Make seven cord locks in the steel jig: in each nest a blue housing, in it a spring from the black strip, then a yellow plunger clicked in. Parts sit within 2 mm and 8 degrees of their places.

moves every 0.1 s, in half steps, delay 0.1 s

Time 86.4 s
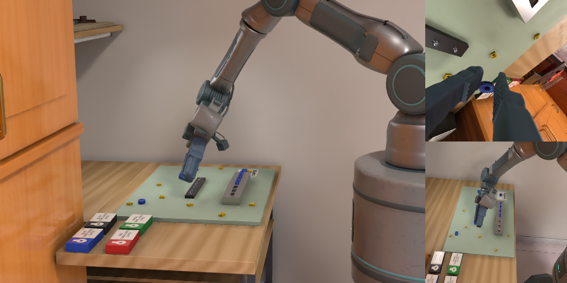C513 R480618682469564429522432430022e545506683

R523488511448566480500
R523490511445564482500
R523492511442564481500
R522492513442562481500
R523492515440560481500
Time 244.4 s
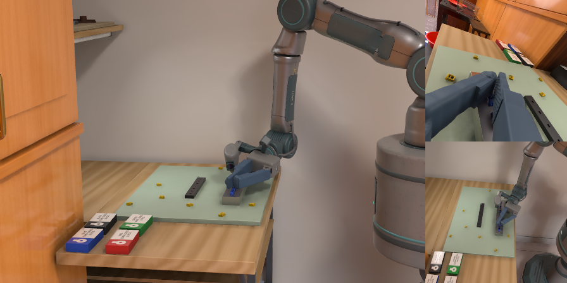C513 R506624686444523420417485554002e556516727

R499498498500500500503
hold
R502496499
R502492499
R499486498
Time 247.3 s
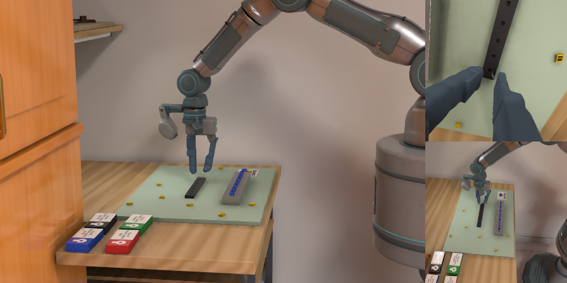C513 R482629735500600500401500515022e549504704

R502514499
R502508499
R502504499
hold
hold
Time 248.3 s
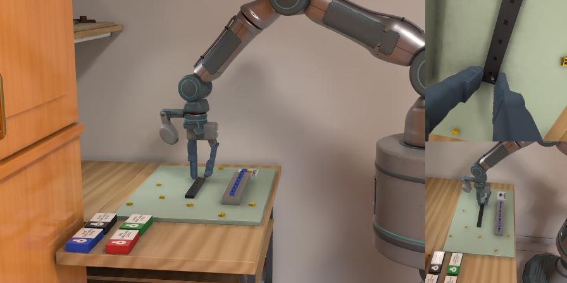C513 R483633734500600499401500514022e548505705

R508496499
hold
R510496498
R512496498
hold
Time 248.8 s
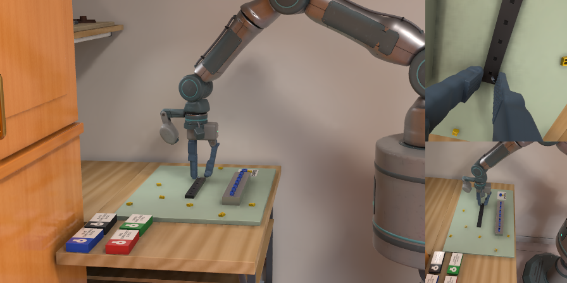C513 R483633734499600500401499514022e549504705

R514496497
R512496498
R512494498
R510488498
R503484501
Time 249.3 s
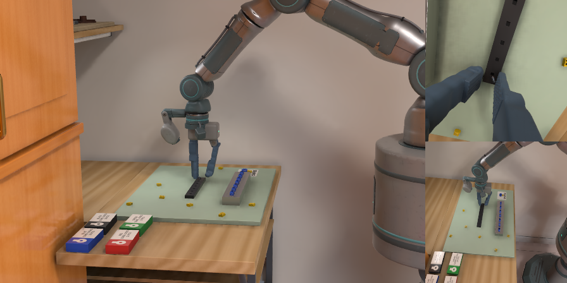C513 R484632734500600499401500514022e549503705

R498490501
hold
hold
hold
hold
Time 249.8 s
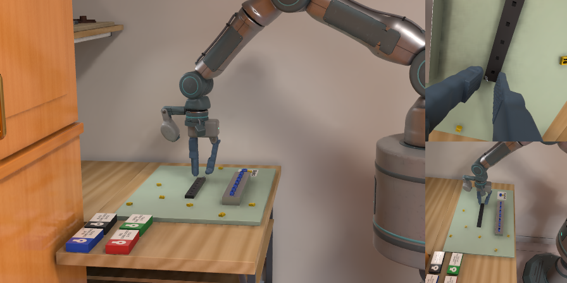C513 R483631734500600499401500514022e549504705

hold
hold
hold
hold
hold
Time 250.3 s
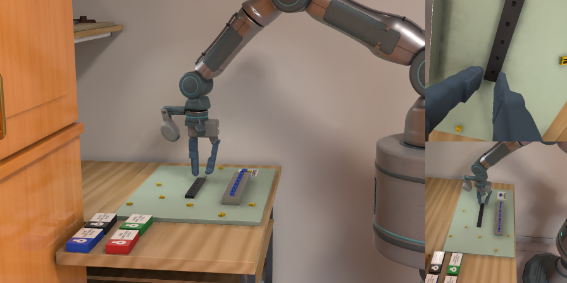C513 R483631734500600499401500514022e549504705

hold
hold
hold
hold
hold
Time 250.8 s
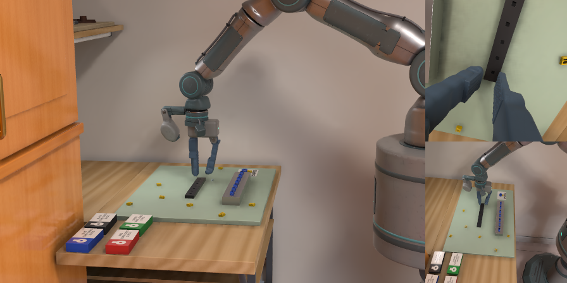C513 R483631734500600499401500514022e549504705

hold
hold
hold
hold
hold
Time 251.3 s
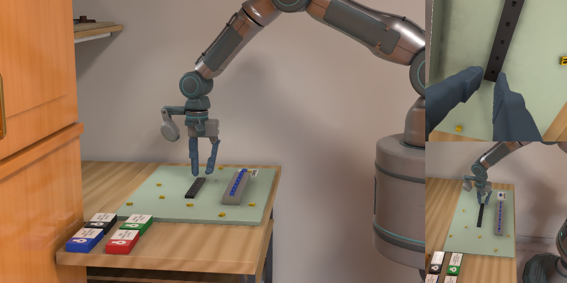C513 R483631734500600499401500514022e549504705

hold
hold
hold
hold
hold
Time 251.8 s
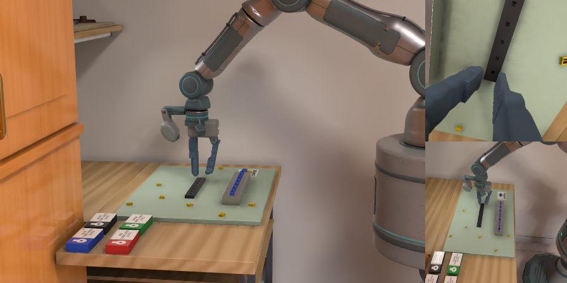C513 R483631734500600499401500514022e549504705

hold
hold
R504494499500484500500
R506492500500464500500
R509490501501444502500
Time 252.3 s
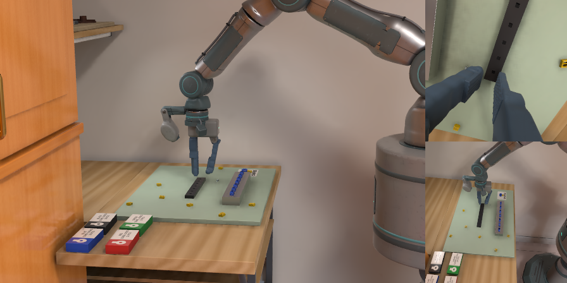C513 R484630734500600499400500502022e549503705

R511492500501430502500
R513492500502420499500
R511492500502416499500
R511494500500416500500
R511496500500416500500
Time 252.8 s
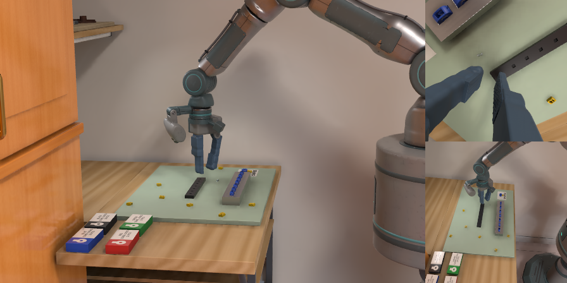C513 R486629735500600500419500442022e551501704

R513496500500416500500
R513494500500414500500
R513494500500414500500
R513496500500416500500
R512498498502416499500
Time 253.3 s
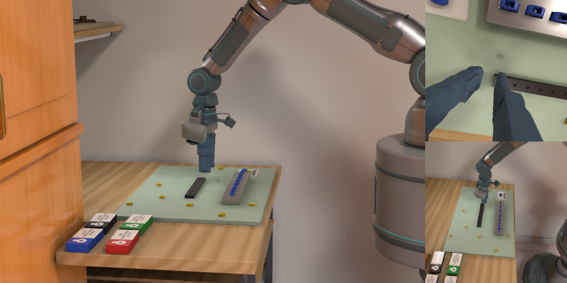C513 R489629735499600500491500400022e552498705

R512498498502416499500
R512498498500414500500
R513498500500414500500
R513498500500416500500
R514498497500416500500
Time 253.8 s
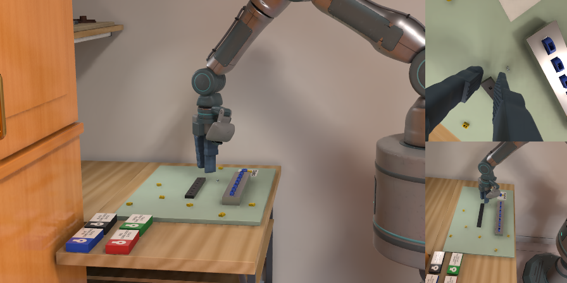C513 R492629735499600500564501423022e554497705

R514500497500414500500
R513500500500414500500
R513500500502416499500
R513500500502416499500
R515502499500414500500
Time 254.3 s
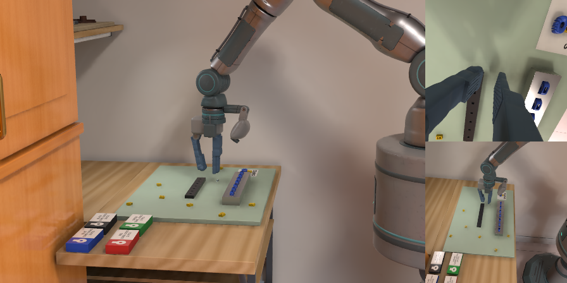C513 R495629735499600500599501484022e554496705

R513502500500414500500
R513502500500416500500
R513504500500418500500
R513504500500428500500
R511504500502444499500
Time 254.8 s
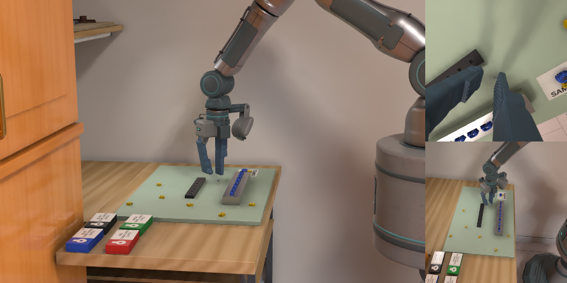C513 R498631735499600499582501557022e555495706

R508502499502462499500
R506500498500476500500
hold
R502498499
hold
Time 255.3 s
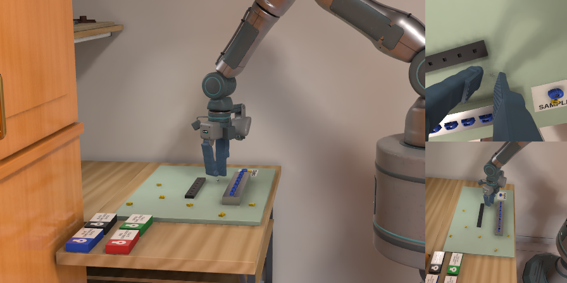C513 R499632735500600499565501576022e555495706

R502498499500500500500
hold
R502498499500500500484
R499504498500498500500
R499512498
R499514498500498500500
R500508500
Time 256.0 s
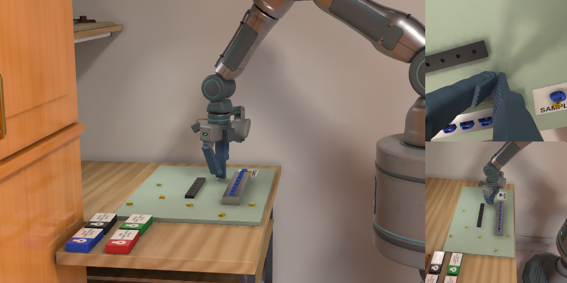C513 R499634735500600499564501577002e554497707

R502504499
hold
R501500497
R499498496
R498498494
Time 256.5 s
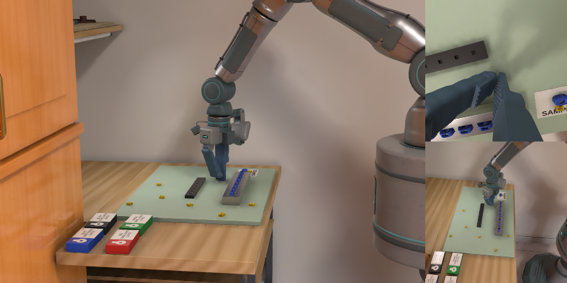C513 R498635734500600499564501577002e554498707

hold
R501498496
R500496494
R500496494
R501498496
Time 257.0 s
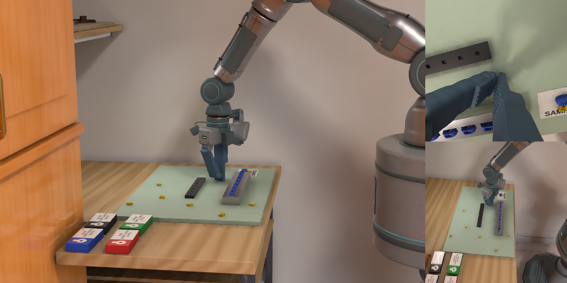C513 R498635733500600499564501577002e554498706

R499498496
R499498496501502502500
R498496494501516502500
R497498492500532500500
R497498492500538500500
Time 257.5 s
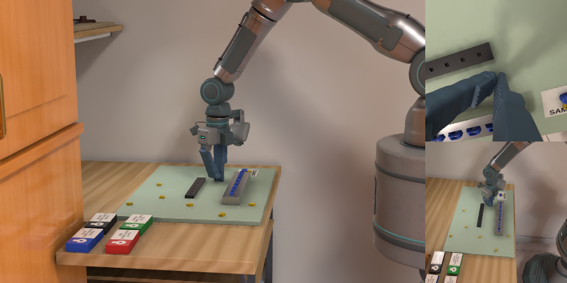C513 R497635732499600500572501569002e553498705

R498498494500538500500
R498496494500540500500
R496498495500540500500
R495498493500540500500
R496498495500540500500
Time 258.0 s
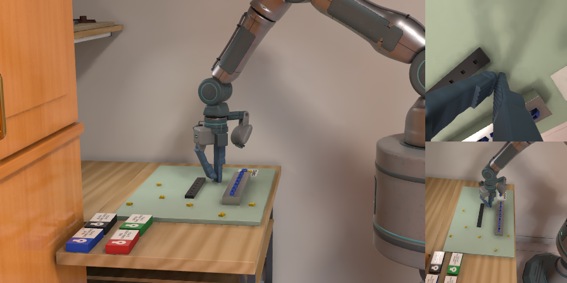C513 R496635731499600500591501542002e553498705

R496498495500540500500
R497498497500538500500
R495498498500538500500
R495498498500540500500
R495498498500540500500
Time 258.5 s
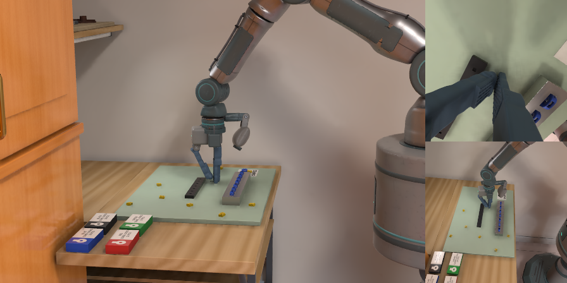C513 R494635730500600500600500506002e552499704

R495498498500536500500
R496498499500522500500
R496498499
R494498500
R494498500
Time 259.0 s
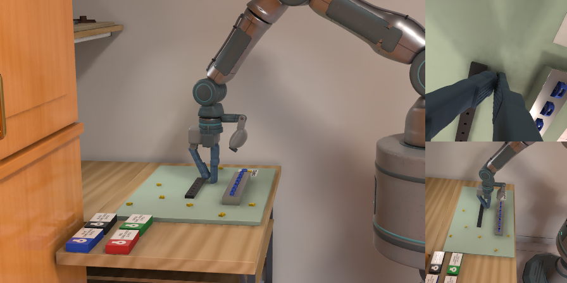C513 R492635730500600500599500485002e551500704

R496498499
R496496499501500502500
R500494500
R504490499500500500520
R506482500
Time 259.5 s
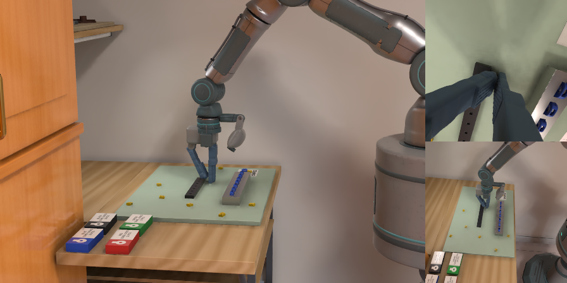C513 R491635730500600500599500485002e551500704

R504476499
R504482499
hold
hold
hold
hold
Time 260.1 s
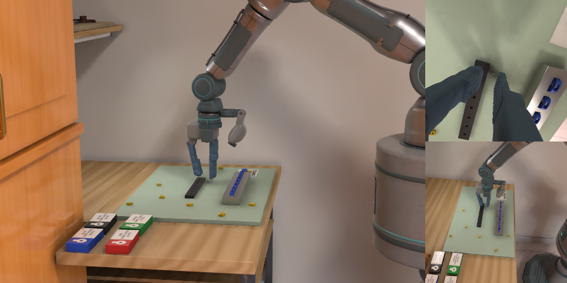C513 R492632730500600500599500485022e552498703

hold
R501506502500500500484
R502512506
R501514504
R501508502
R498502501
R496498499
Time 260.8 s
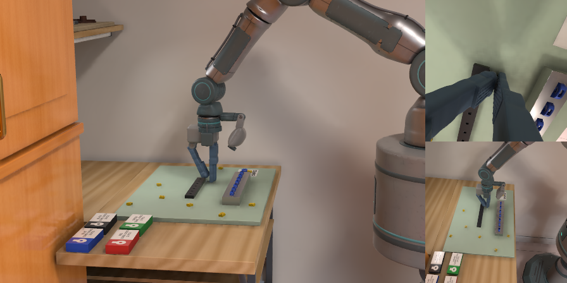C513 R492635731500600500599500485002e551500704

R496498499
R496498499
hold
R497498499
hold
